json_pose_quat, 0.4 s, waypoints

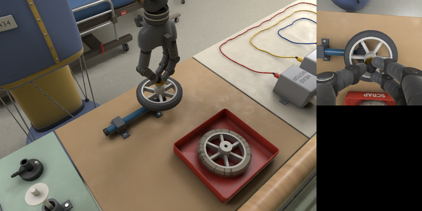R 608 220 904, 0 0 -100, 4 100 0, 6, tips 0 -16 177, 15 14 178, -15 13 178. Camera 1031 -122 1384, -52 41 -75, 64 76 -2
{"arm": {"position": [0.608, 0.220, 0.904], "rotation": [0.002, -0.020, -1.000, 0.000], "gripper": 0.006, "thumb": [0.000, -0.016, 0.177], "index": [0.015, 0.014, 0.178], "middle": [-0.015, 0.013, 0.178]}}

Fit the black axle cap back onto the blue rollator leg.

{"arm": {"gripper": 0.019, "thumb": [0.000, -0.023, 0.177], "index": [0.015, 0.021, 0.178], "middle": [-0.015, 0.021, 0.178]}}
